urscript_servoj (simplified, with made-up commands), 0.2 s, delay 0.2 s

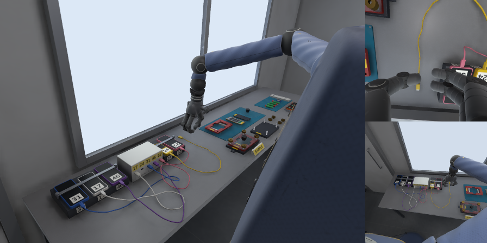R joints 101 59 -116 102 -70 1 40, 737 -455 106, 5 1 -100, -4 100 1, 20, tips 0 -22 159, 15 20 160, -15 20 160. Torso joints 743. Base. Camera 39 438 707, 59 -68 -44, -74 -67 4
servoj([1.7628, 1.0232, -2.0246, 1.7838, -1.2235, 0.0090, 0.7059])
rq_move(222)
set_thumb([0.000, -0.022, 0.159])
set_index([0.015, 0.020, 0.160])
set_middle([-0.015, 0.020, 0.160])
set_torso([0.743])
set_base([0.000, 0.000, 0.0000])

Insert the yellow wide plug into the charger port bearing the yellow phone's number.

servoj([1.7274, 0.9393, -2.0384, 1.5723, -1.1817, 0.0619, 0.5780])
set_index([0.015, 0.021, 0.160])
set_torso([0.745])
set_base([0.000, 0.000, -0.0005])
